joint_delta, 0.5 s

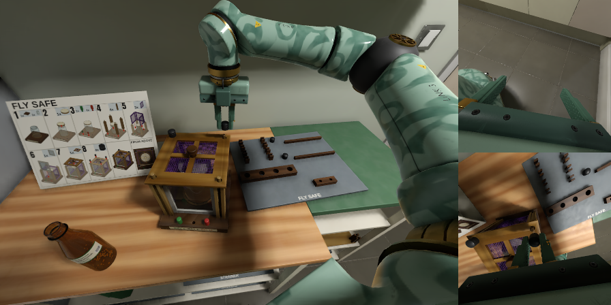R joints 110 41 -90 95 -121 119 45, 508 -204 1075, 0 0 -100, -50 -87 0, 20. L joints -5 26 -55 40 70 -64 17, -97 336 468, -71 -1 -71, 12 98 -13, 110. Torso joints 311. Base. Head -27 44. Camera 150 -37 1350, 64 -32 -70, -45 -89 0

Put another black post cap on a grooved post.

R472496496488491472505480 B500500500
